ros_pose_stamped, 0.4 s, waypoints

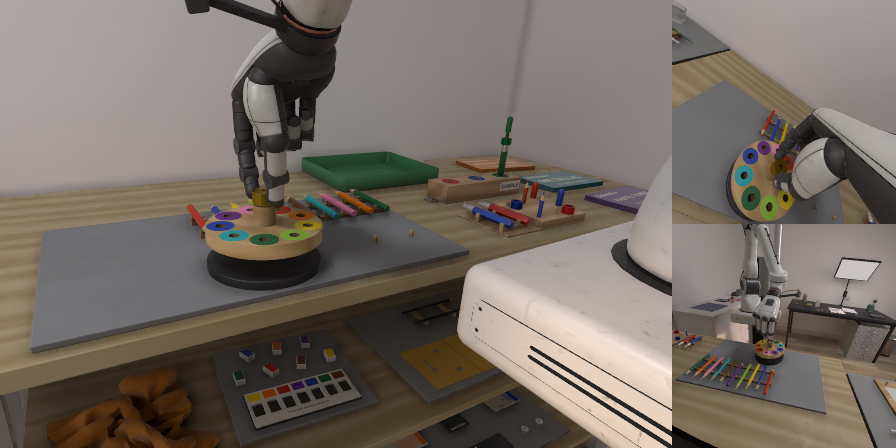R 460 248 116, 2 -1 -100, 99 -10 2, 8, tips 13 45 177, 31 85 179, 9 63 99, -14 59 89, -30 58 80. Base. Camera -51 464 273, 79 -50 -35, -52 -85 4
pose: {position: {x: 0.4600, y: 0.2479, z: 0.1161}, orientation: {x: 0.743, y: 0.670, z: 0.004, w: 0.010}}
gripper: {position: 0.0079}
thumb: {thumb_x: 0.0134, thumb_y: 0.0449, thumb_z: 0.1771}
index: {index_x: 0.0305, index_y: 0.0851, index_z: 0.1793}
middle: {middle_x: 0.0095, middle_y: 0.0630, middle_z: 0.0988}
ring: {ring_x: -0.0137, ring_y: 0.0588, ring_z: 0.0885}
little: {little_x: -0.0303, little_y: 0.0578, little_z: 0.0799}
base: {forward: 0.0000, left: 0.0000, turn_left: 0.000}

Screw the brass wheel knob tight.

pose: {position: {x: 0.4598, y: 0.2483, z: 0.1164}, orientation: {x: 0.743, y: 0.669, z: 0.005, w: 0.009}}
gripper: {position: 0.0000}
thumb: {thumb_x: 0.0242, thumb_y: 0.0444, thumb_z: 0.1762}
index: {index_x: 0.0213, index_y: 0.0879, index_z: 0.1793}
middle: {middle_x: 0.0095, middle_y: 0.0629, middle_z: 0.0988}
ring: {ring_x: -0.0138, ring_y: 0.0587, ring_z: 0.0878}
little: {little_x: -0.0299, little_y: 0.0578, little_z: 0.0799}
